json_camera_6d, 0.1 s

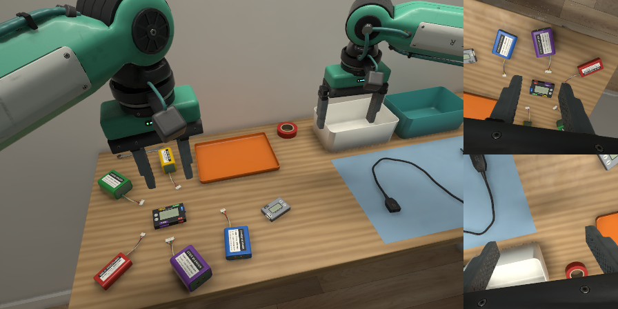R 246 -76 658, 6 73 68, -99 12 -4, 100. L -90 27 436, 6 74 66, -95 24 -18, 43. Camera 595, -6 -74 -67
{"right": {"position": [0.246, -0.076, 0.658], "rotation": [0.107, 0.671, -0.734, -0.992, 0.120, -0.036], "gripper": 0.100}, "left": {"position": [-0.090, 0.027, 0.436], "rotation": [0.297, 0.622, -0.725, -0.953, 0.243, -0.182], "gripper": 0.043}}

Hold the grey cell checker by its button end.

{"right": {"position": [0.232, -0.065, 0.658], "rotation": [-0.186, 0.692, -0.697, -0.980, -0.084, 0.178], "gripper": 0.068}, "left": {"position": [-0.082, 0.029, 0.455], "rotation": [0.305, 0.619, -0.724, -0.950, 0.249, -0.188], "gripper": 0.042}}
